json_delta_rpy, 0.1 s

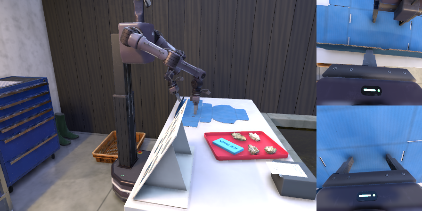R 476 23 815, 0 0 -100, 5 -100 0, 99. L 337 82 871, 44 2 -90, 6 -100 0, 0. Base. Camera 653 -1456 1342, -29 90 -31, 95 30 -2

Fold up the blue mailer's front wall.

{"right": {"grip": 0.91}, "left": {"position": {"x": 10.1, "y": 0.3, "z": -6.8}, "rotation": {"roll": -0.2, "pitch": 0.9, "yaw": 0.0}}}
